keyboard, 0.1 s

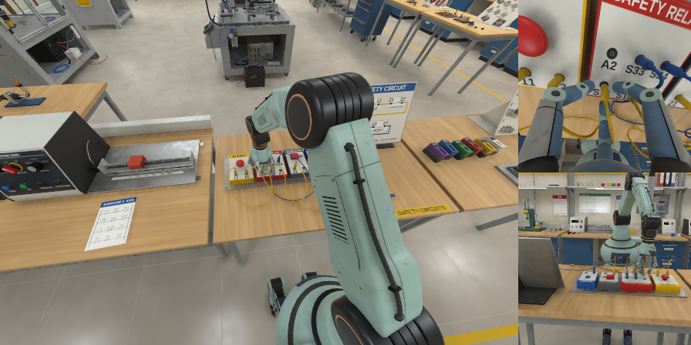R 14 638 484, 6 100 -1, 98 -6 -18, 30, tips 0 -26 148, 19 11 147, -19 11 146. Base. Camera 716, 0 81 58, 100 0 0

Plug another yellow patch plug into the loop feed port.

> r1 j1 x2
